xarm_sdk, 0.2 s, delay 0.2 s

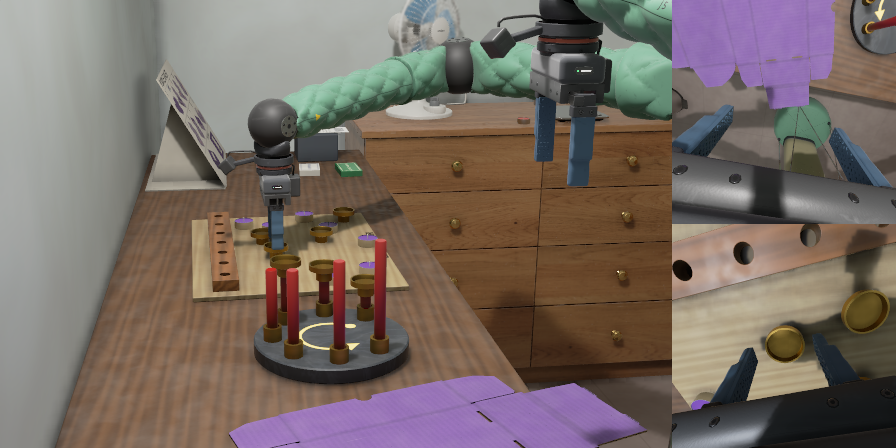R 824 -349 49, 0 0 -100, 7 -100 0, 64. L 518 292 324, 0 0 -100, 0 -100 0, 110. Base. Camera 843 1270 548, -8 -96 -28, -100 8 0
right.set_servo_cartesian([824.2, -348.8, 48.9, -179.9, 0.2, 4.0])
right.set_gripper_position(496)
left.set_servo_cartesian([517.6, 292.3, 324.4, -179.9, 0.1, 0.1])
left.set_gripper_position(850)
base.move(0.0, 0.0, 0.0)

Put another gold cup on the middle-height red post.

right.set_servo_cartesian([824.6, -349.1, 33.4, -180.0, 0.1, 4.0])
left.set_servo_cartesian([517.7, 292.2, 324.4, -180.0, 0.1, 0.1])
